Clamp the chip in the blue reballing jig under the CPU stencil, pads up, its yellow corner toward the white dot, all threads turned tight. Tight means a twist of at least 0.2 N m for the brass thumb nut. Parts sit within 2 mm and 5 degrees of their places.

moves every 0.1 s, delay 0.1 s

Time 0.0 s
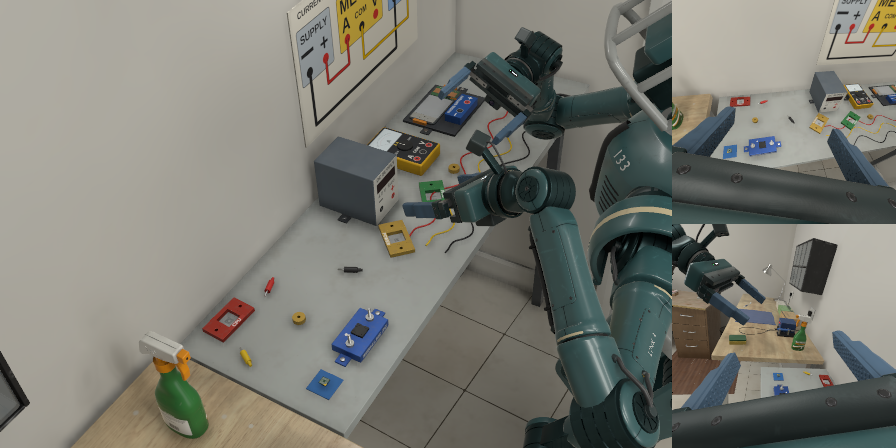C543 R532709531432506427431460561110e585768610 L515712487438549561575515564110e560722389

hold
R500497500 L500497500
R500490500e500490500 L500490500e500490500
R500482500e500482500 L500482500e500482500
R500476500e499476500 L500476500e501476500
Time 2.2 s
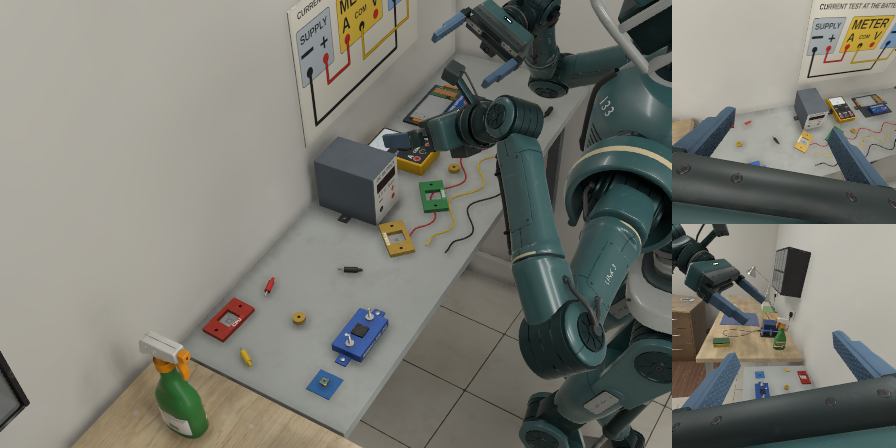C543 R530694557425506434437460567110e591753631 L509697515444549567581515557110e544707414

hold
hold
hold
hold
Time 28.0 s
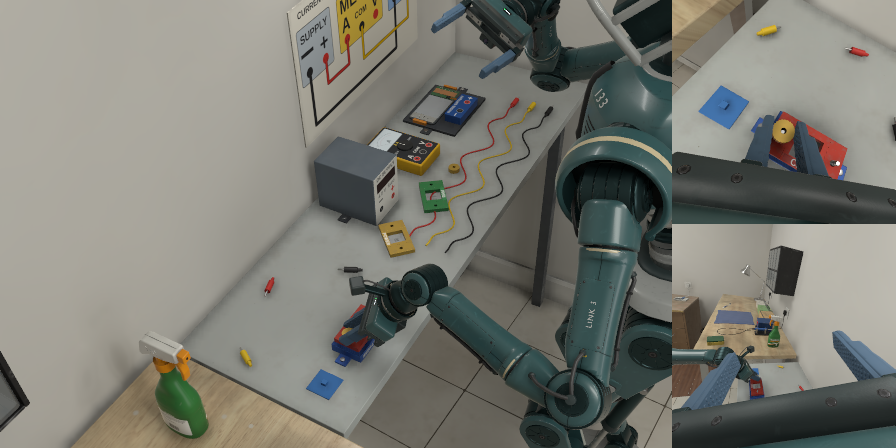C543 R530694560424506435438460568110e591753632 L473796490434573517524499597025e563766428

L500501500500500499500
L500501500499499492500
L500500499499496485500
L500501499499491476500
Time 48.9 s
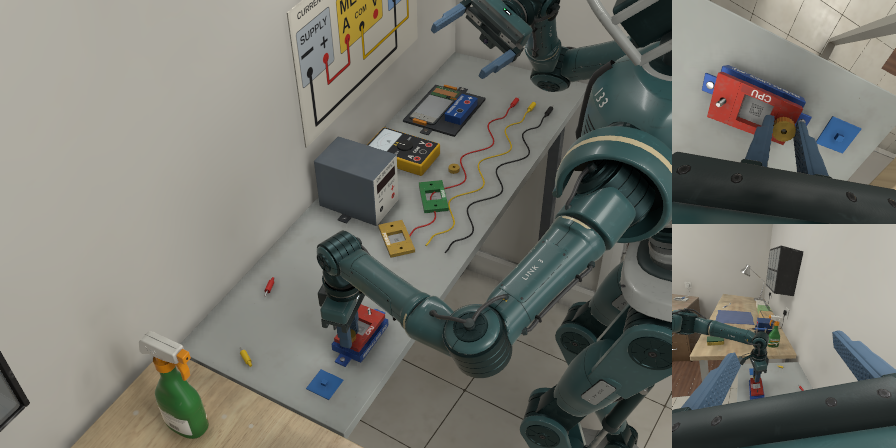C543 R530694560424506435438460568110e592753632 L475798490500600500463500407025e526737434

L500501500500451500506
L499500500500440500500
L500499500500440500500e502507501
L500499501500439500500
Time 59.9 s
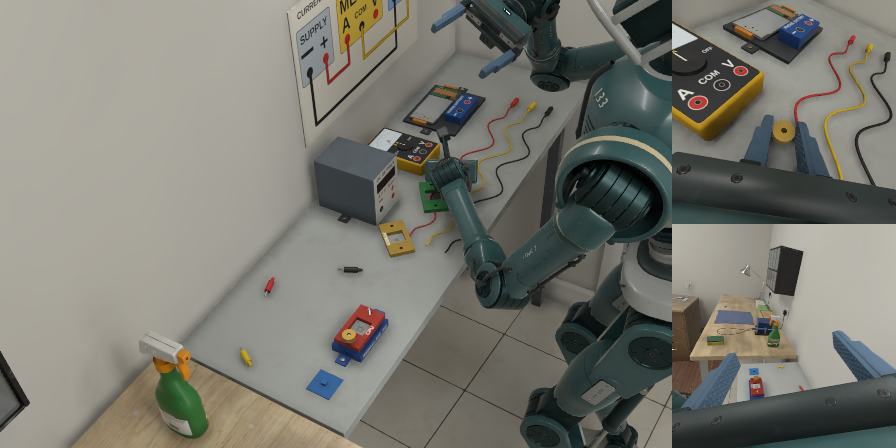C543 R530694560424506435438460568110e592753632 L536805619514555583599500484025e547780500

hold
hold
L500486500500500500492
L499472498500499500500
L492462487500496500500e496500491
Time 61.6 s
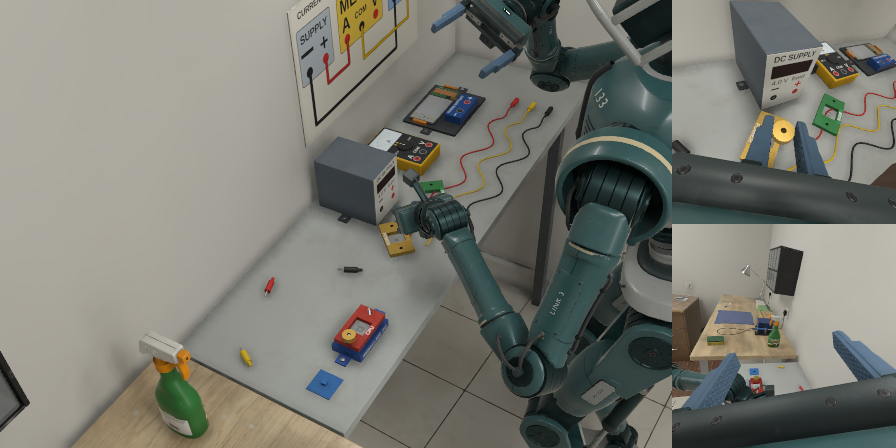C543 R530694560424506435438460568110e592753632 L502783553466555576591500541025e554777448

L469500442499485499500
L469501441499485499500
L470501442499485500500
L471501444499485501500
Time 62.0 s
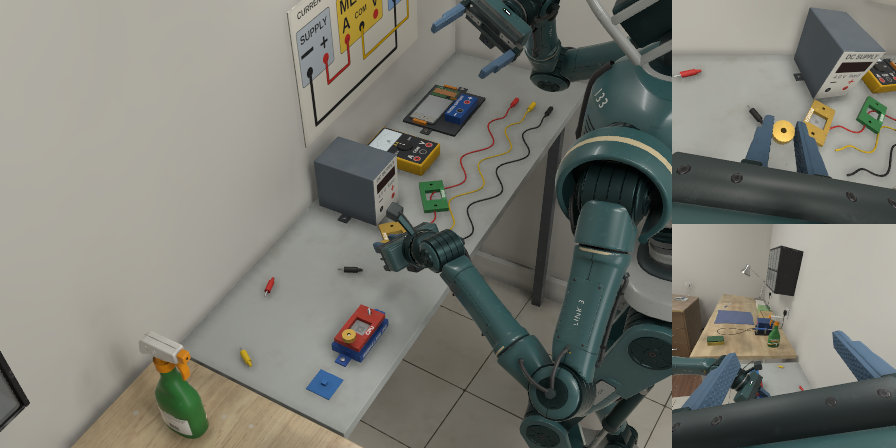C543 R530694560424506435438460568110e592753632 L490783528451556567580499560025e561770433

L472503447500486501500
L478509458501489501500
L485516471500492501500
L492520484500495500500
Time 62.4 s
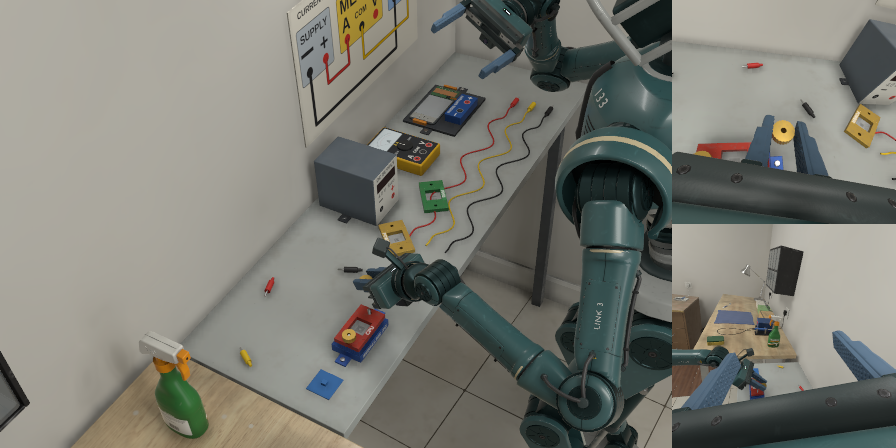C543 R530694560424506435438460568110e592753632 L481786510440555558570500572025e569766427

L496521493
L499514498
hold
hold
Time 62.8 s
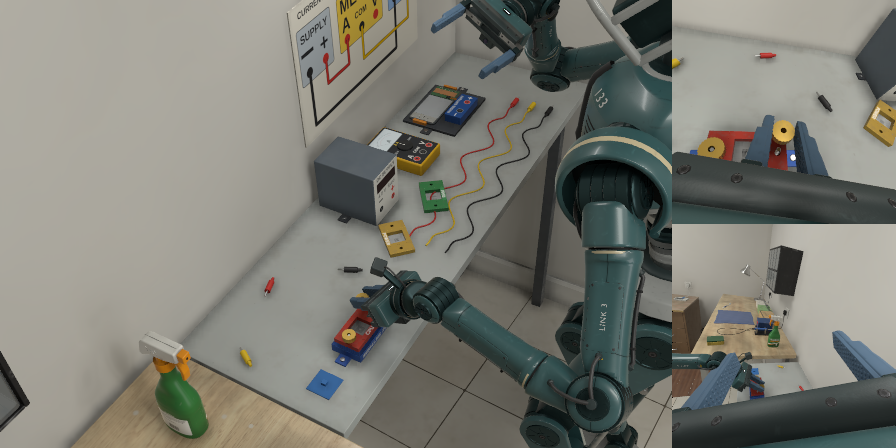C543 R530694560424506435438460568110e592753632 L480792508439555557568500573025e571768428

L500500501
L501500500
L504500496
L507501493
L507502494
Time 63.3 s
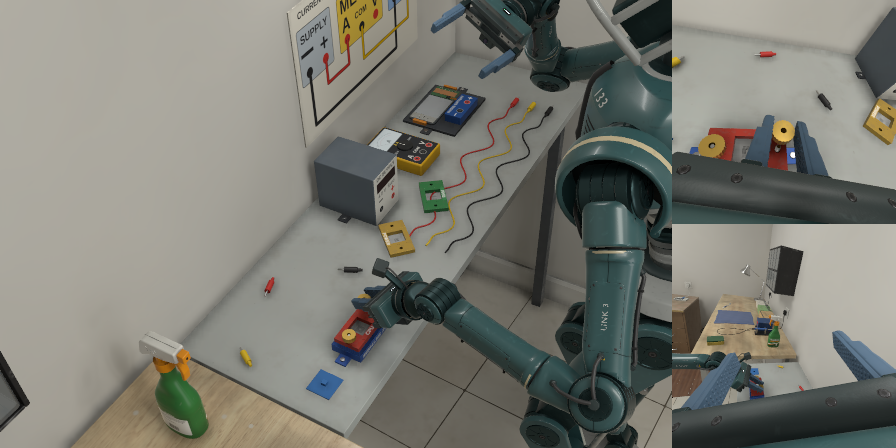C543 R530694560424506435438460568110e592753632 L482792507439555557568500573025e572767426

L504503496
L502505499
L500506500
L500507500
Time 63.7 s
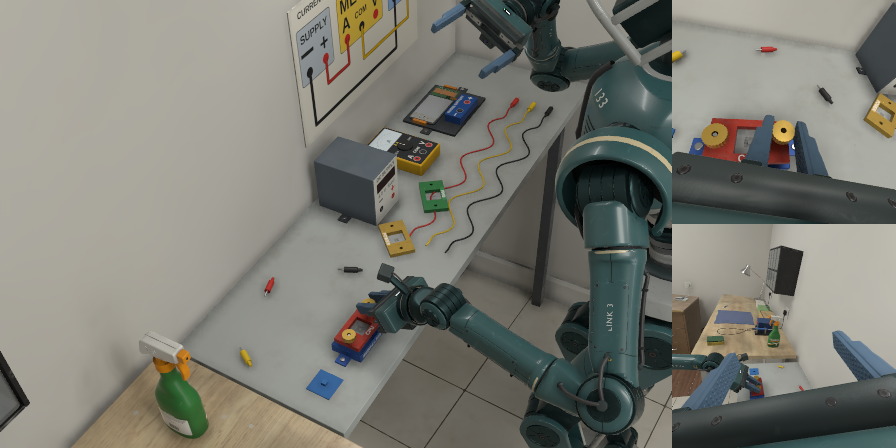C543 R530694560424506435438460568110e592753632 L483794506439555557568500573025e574767426

L500507500
L500507500
L500502501501500500500
hold
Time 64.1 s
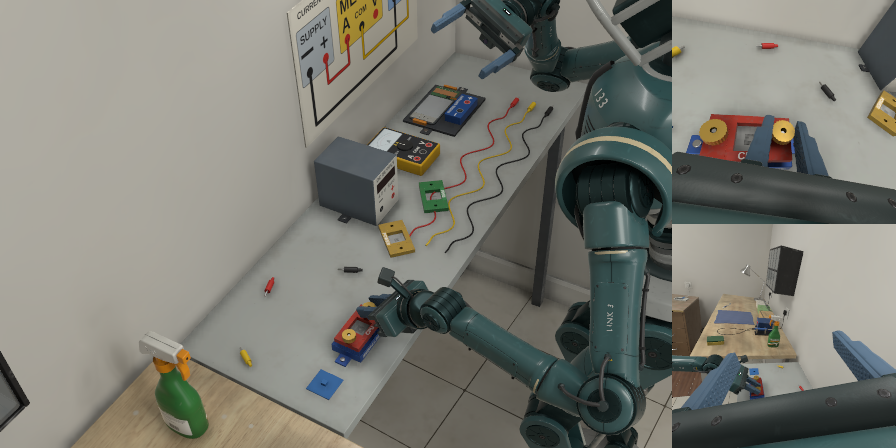C543 R530694560424506435438460568110e592753632 L483796506439554557568500573025e575767426

hold
L500500500500500500500
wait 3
L500500500500500500515
L500501501499500499500
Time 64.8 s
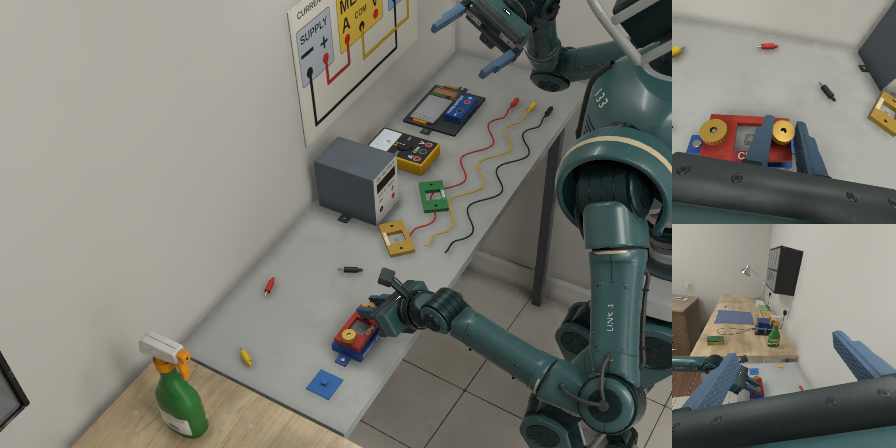C543 R530694560424506435438460568110e592753632 L483796506439554557568500573027e575767426

L500501501496499493500
L499500500492498486500
L499500499488494478500
L500501498486489471500
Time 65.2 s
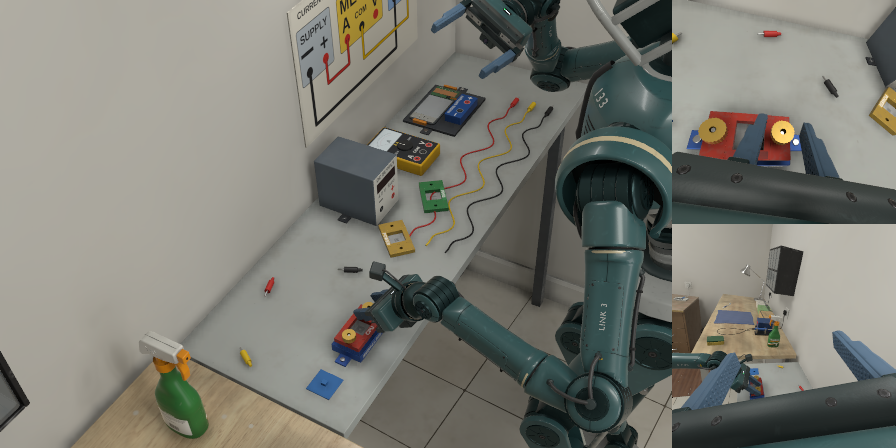C543 R530694560424506435438460568110e592753632 L483796506448571549564495576040e566767428

L501502497485481466500
L501503496484474464500
L502504497485467466500
L503504498486463471500e455491533
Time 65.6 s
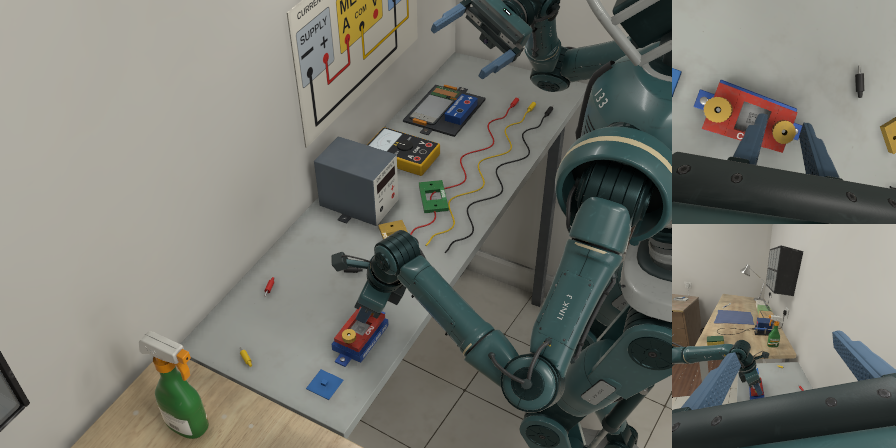C543 R530694560424506435438460568110e591753632 L483797505480596519528487595040e543768442

L504504499488459478500e462481519
L502502498490456484500e470478509
L501502499495453491500e480478500
L500501499498450497500e490486495
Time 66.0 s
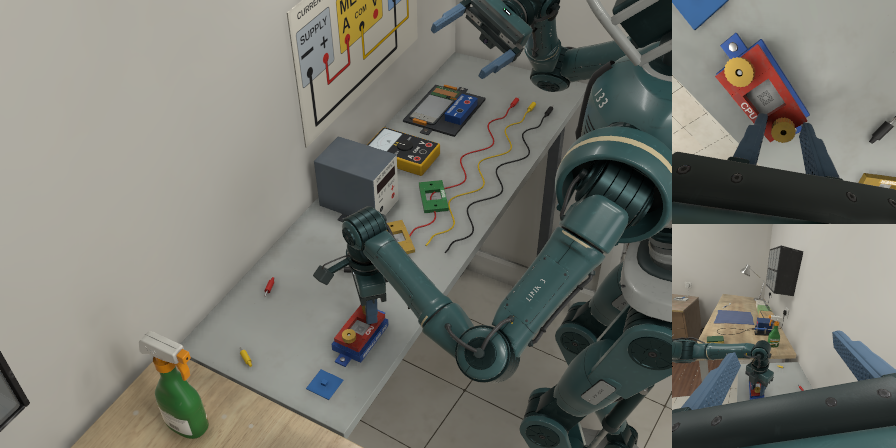C543 R530694560424506435438460568110e592753632 L484798505500600500464500593040e530759447

L500500500500450500500e496492495
L500499501501451500500
L500499500500452500500e501499499
L501501500500453500500e500499499
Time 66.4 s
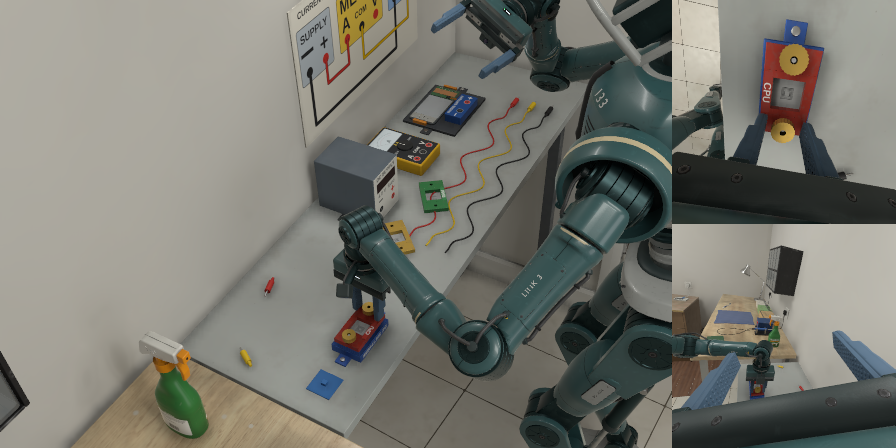C543 R530694560424506435438460568110e592753632 L484798505500600500411500546040e529758446

L500500500500462501500
L500500500500473500500
L500500500500486500500
L500500500500495500500
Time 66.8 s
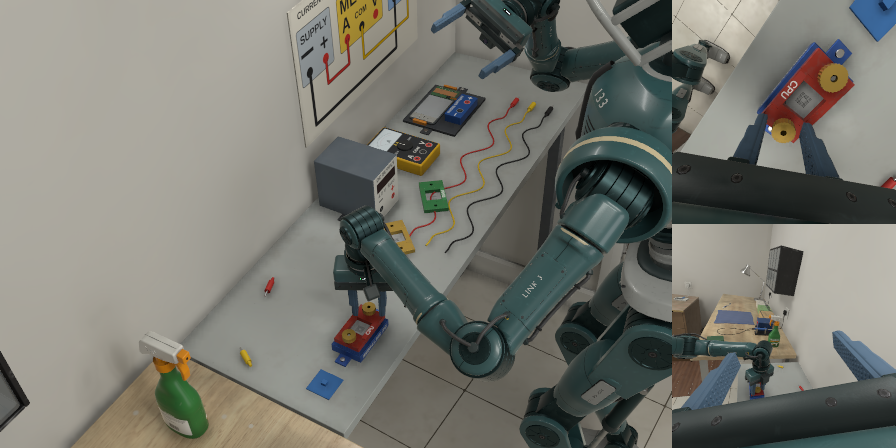C543 R530694560424506435438460568110e592753632 L484798505500600500400500506040e530758446

hold
hold
L500500501500500500491
L500499501500504500479
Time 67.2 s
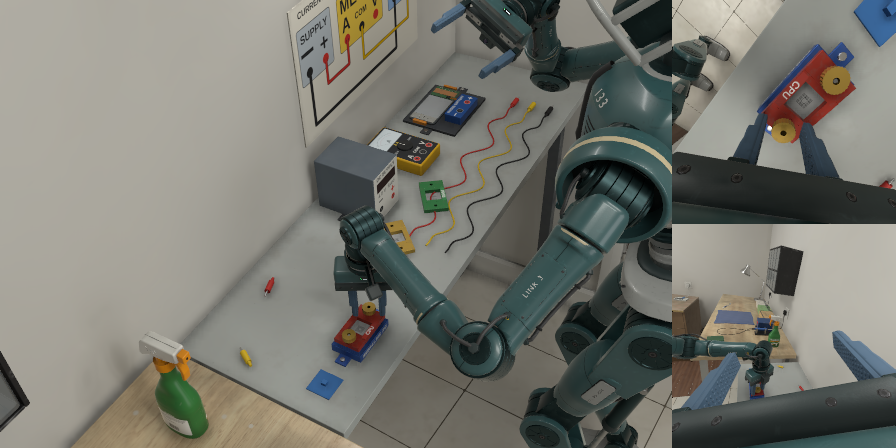C543 R530694560424506435438460568110e591753632 L484798505500600500400500505034e530758446

L500499501500524500500
L500500500500546500500
L500500500500557500500
L500500500500559500500
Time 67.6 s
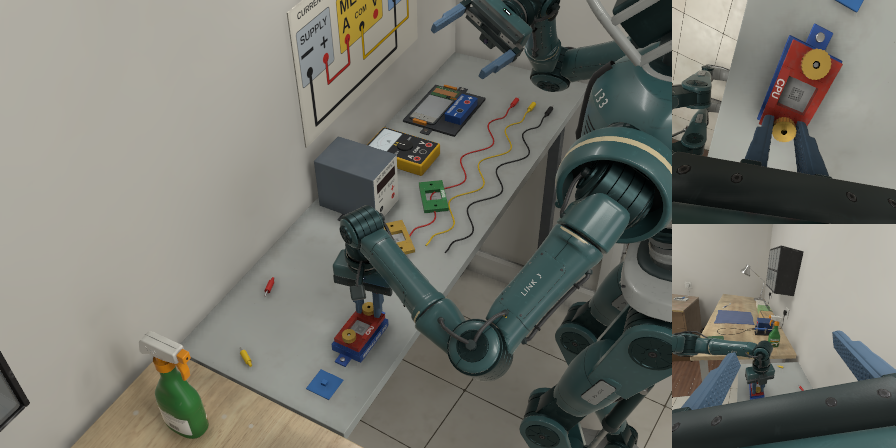C543 R530694560424506435438460568110e591753632 L485798505500600500418500557025e528755444

L500500500500559500500
L500500500500559500500
L500500500500559500500
L500500500500559500500
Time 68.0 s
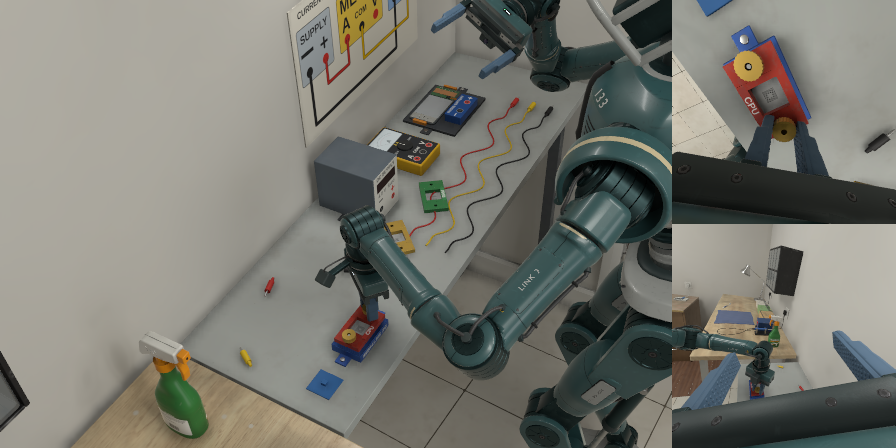C543 R530694560424506435438460568110e591753632 L485798505500600500489500599025e526750442

L500500500500559500500
L500500500500559500500
L500500501500560500500
L500500501500559499500
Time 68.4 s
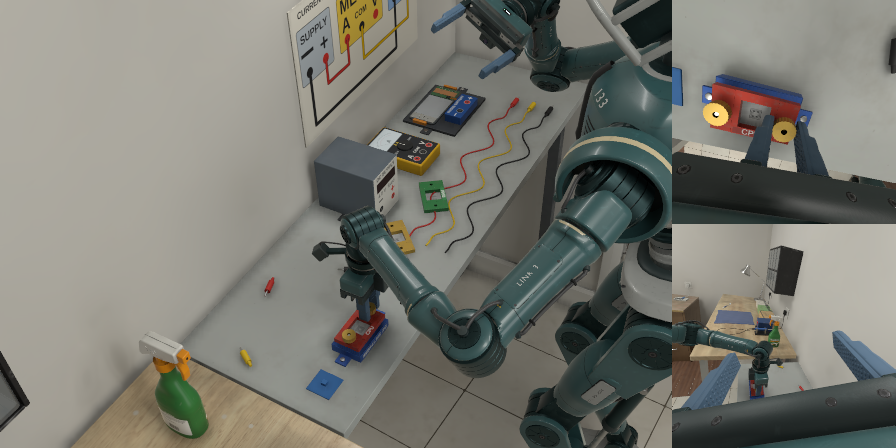C543 R530694560424506435438460568110e591753632 L485798505500600500569500573025e525746441

L500500501500559500500
L500500501501559500500
L500500501501560500500
L500500501500560500500
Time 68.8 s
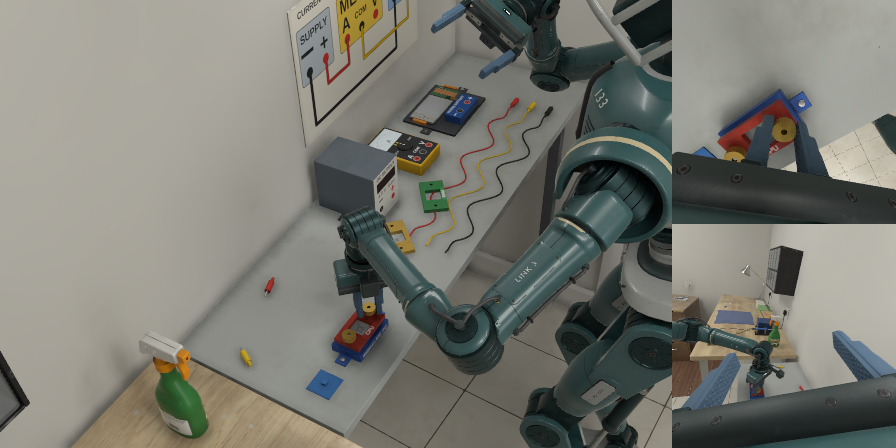C543 R530694559424506435438460568110e591753632 L484798505500600500600500495025e523743440

L500500501500559500500
L500500501500559500500
L500500501500559499500
L500500501500559499500
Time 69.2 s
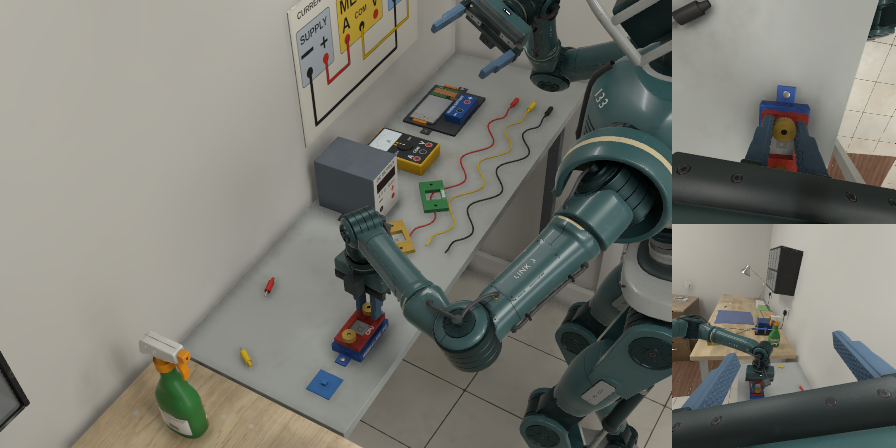C543 R530694559424506435438460568110e591753632 L484798505500600500561500421025e522741440

L501500500501559500500
L501500500501560500500
L501500500500560500500
L500500500500555500500
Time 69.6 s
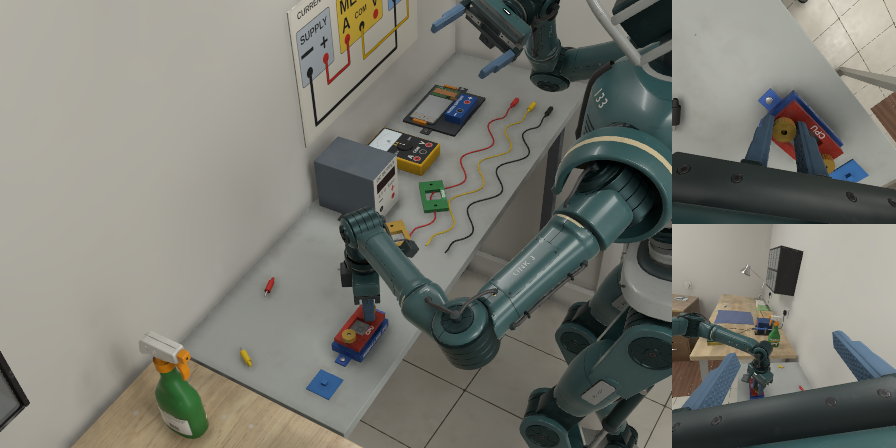C543 R530694560424506435438460568110e592753632 L484798505500600500480500402025e522739440

L500500500500535500500
L500500500500514500500
hold
hold
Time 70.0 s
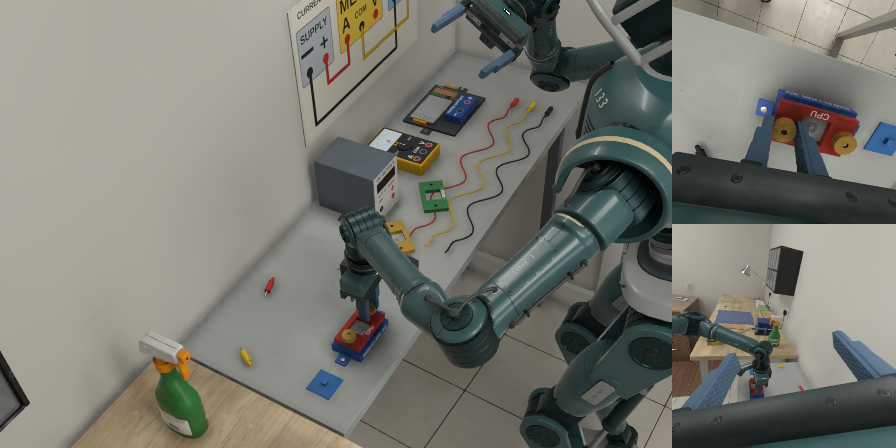C543 R530694560424506435438460568110e592753632 L484798505500600501450500413025e522738440

L500500500500475500510
L500500500500450500506
L500500500500440500500
L501500500500440499500
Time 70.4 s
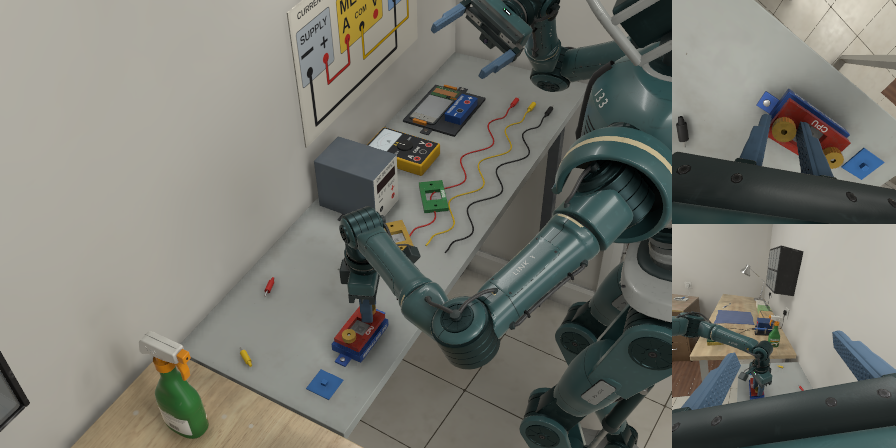C543 R530694560424506435438460568110e592753632 L484798505500600500504500400031e522739440

L500500500500439500500
L500501500499439500500
L500500500500440500500
L500500500500440500500
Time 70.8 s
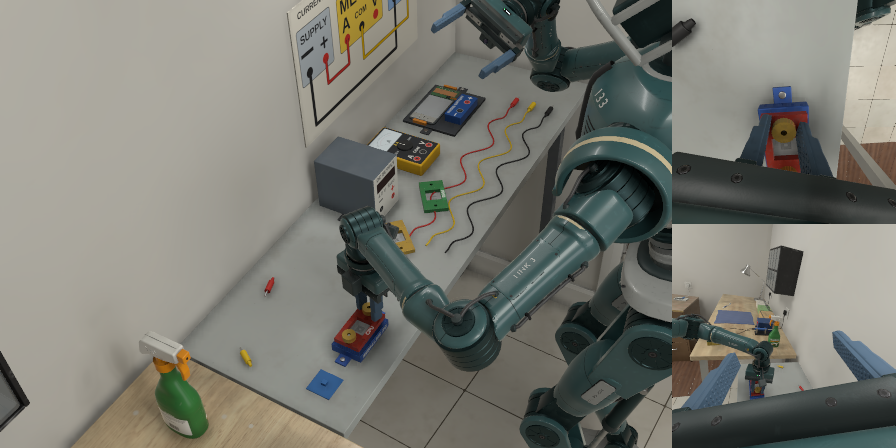C543 R530694560424506435438460568110e591753632 L484798505500600500580500440031e523741440

L500500500500439500500e503509502
L500500500500439500500
L500500500500439500500
L500499500500439500500
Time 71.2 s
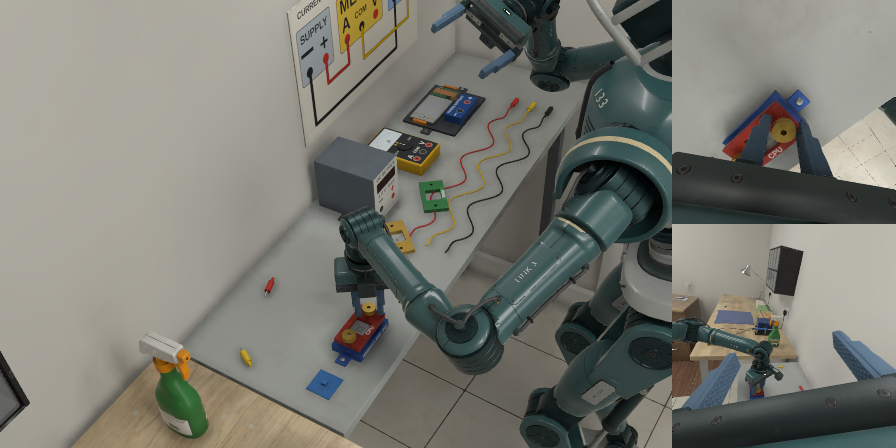C543 R530694560424506435438460568110e591753632 L484798505500600501597500524031e524745441

L500500500500439500500
L500500500499440500500
L500500500499440500500
L500500500500439500500
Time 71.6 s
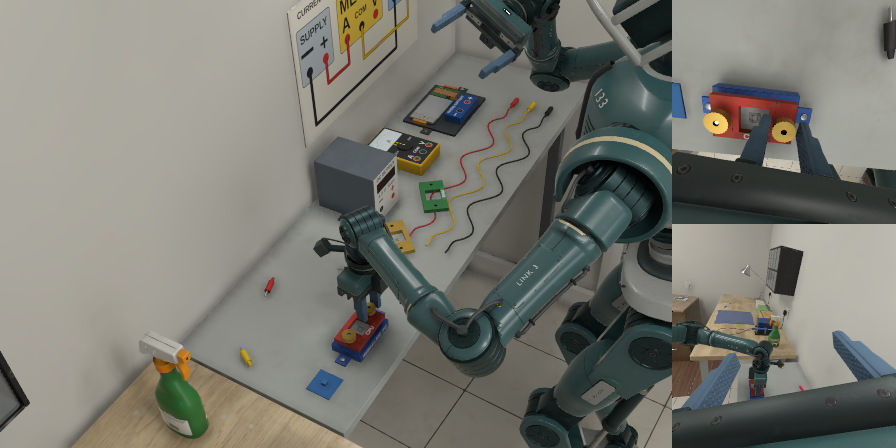C543 R530694560424506435438460568110e591753632 L485798505500600500543500590031e525747442

L500500500500439500500
L500500500500439500500
L500500501500440500500
L500500501500440500500e505513506
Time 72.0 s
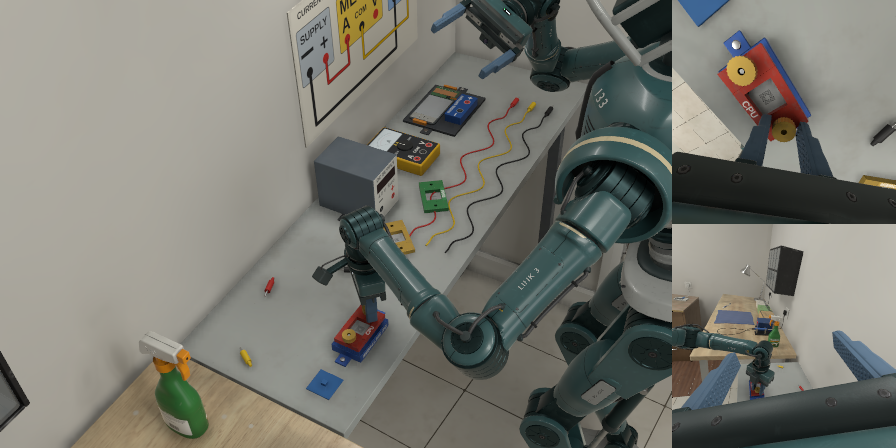C543 R530694560424506435438460568110e591753632 L484798505500600501458499591031e526751443

L500500500499439500500
L500500500500439500500
L500499500500439500500
L500500500500447500488
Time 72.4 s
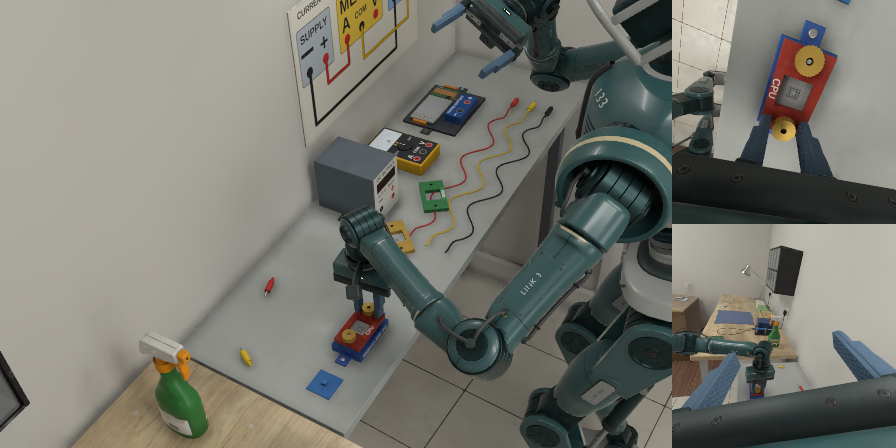C543 R530694560424506435438460568110e592753632 L484798505500600500403500525031e529756445

L500500500500489500500
L500500500500534500500
L500500500500557500500
L500501500500561500500
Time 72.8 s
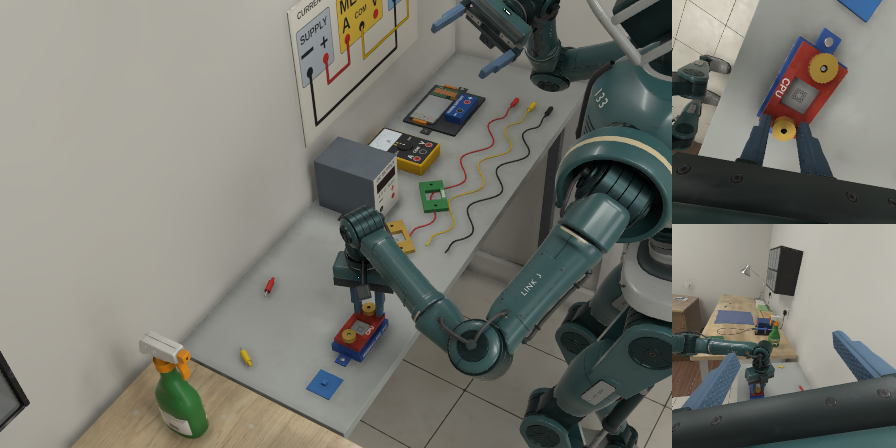C543 R530694560424506435438460568110e592753632 L485798505500600500412500548028e528755444

L499500499500561500500
L499500500500562500500
L499500500500562500500
L499500500500562500500
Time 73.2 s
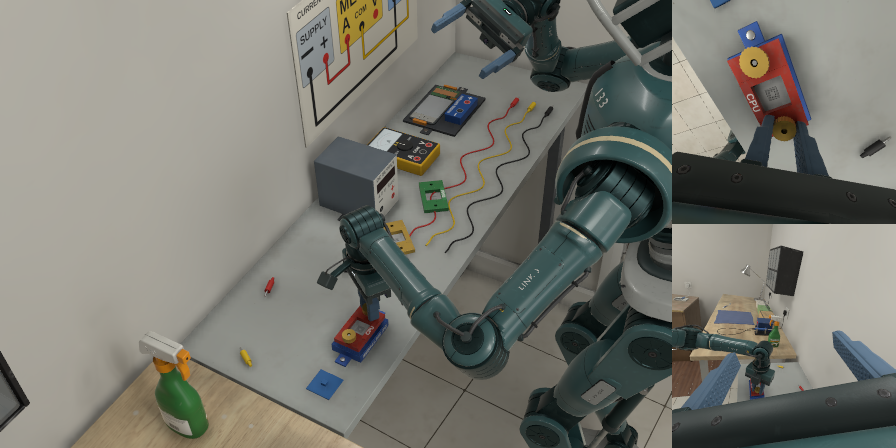C543 R530694560424506435438460568110e592753632 L485798505500600500483500598025e526750442

L499500500501561500500
L499500500501561500500
L499500501501562500500
L499500501501562500500
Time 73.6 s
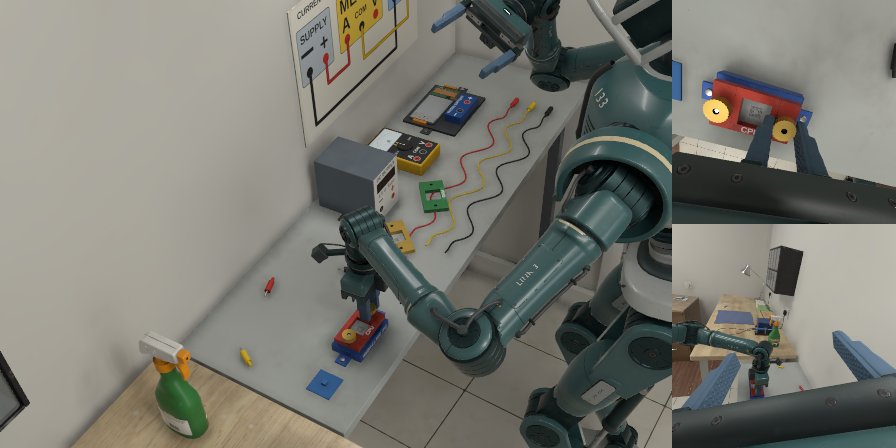C543 R530694560424506435438460568110e592753632 L485798505500600500566500575025e524746441

L499500501501562500500
L499500501501562500500
L500500501501562500500
L500500501501561500500
